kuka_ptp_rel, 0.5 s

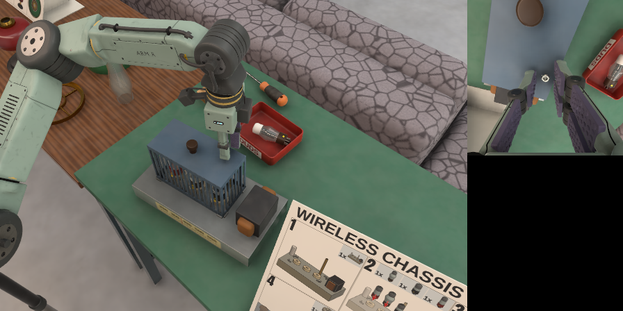R joints -40 116 75 92 -117 -103 -9, 703 -100 202, 0 0 -100, 75 66 0, 22. Torso joints 619. Base. Camera 452 -512 833, 32 49 -81, 83 -56 -2

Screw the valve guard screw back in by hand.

PTP_REL {A1 0.10, A2 0.30, A3 0.42, A4 -0.33, A5 -0.30, A6 0.24, A7 -63.80}
